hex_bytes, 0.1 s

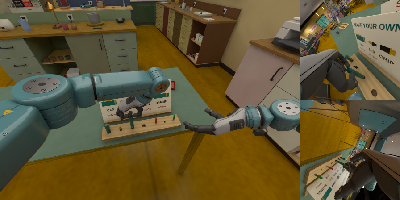R 178 361 287, -55 44 71, -79 0 -61, 96, tips 15 -12 123, 21 104 125, 4 106 126. L -84 424 339, 0 100 0, 99 0 13, 10, tips 18 -29 106, 18 -65 108, 7 -43 74. Base. Head -6 43. Camera 520, 0 68 73, 100 0 0

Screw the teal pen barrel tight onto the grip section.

800800800800800800009800800800800800800800800800800800800800800800F4980D7DA80080D81A800800800800800800800800800
